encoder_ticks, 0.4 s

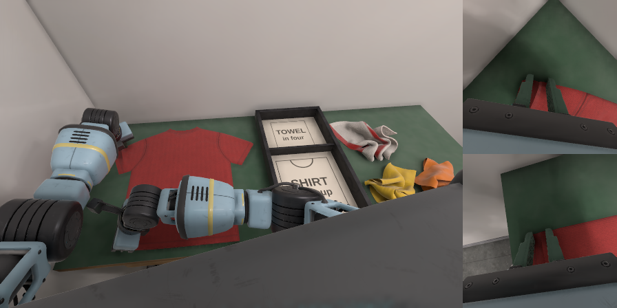R joints 59 -6 -77 78 44 -58 -5, 371 224 818, 9 57 -82, 99 -17 -1, 21. L joints 70 1 -19 33 2 -65 34, 702 239 817, 40 15 -90, 35 -94 0, 24. Torso joints 484. Base. Head -15 52. Camera 128 -20 1399, 59 -16 -79, -26 -97 0
2714,1981,1170,2930,2547,1383,1996,21,2844,2059,1834,2422,2070,1314,2429,24,484,0,0,2048,1877,2641

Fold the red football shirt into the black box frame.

2716,1980,1173,2917,2558,1388,1984,14,2849,2055,1833,2409,2069,1323,2432,15,483,0,0,2048,1877,2640
